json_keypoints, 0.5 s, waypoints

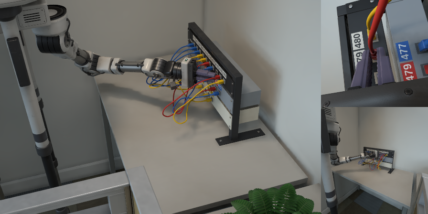R 796 -197 234, 75 -67 1, 0 -1 -100, 10. Base. Camera 193 -1484 1111, 23 78 -58, 95 -32 -4
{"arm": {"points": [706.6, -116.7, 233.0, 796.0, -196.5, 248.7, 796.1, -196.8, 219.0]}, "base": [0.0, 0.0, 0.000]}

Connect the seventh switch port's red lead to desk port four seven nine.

{"arm": {"points": [706.3, -116.4, 232.1, 795.7, -196.3, 254.7, 795.8, -196.6, 211.1]}, "base": [-0.2, 0.1, 0.000]}
